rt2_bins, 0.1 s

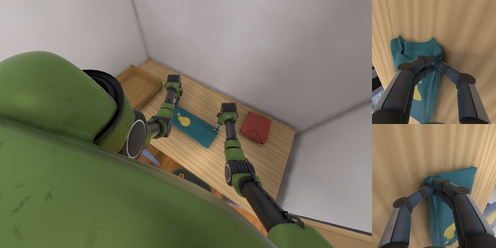R 520 55 28, -42 1 -91, -91 0 42, 0, tips 0 -10 145, 12 3 146, -12 3 147. L 534 437 29, -42 0 -91, 91 -1 -42, 0, tips 0 11 145, 12 -4 147, -12 -4 146. Base. Camera 88 37 857, 38 25 -89, 55 -84 0

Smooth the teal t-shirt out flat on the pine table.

0 128 128 128 128 128 128 255 128 128 128 128 128 128 128 128 128 128 128 128 129 129 128 255 128 128 128 128 128 128 128 128 128 128 128 128
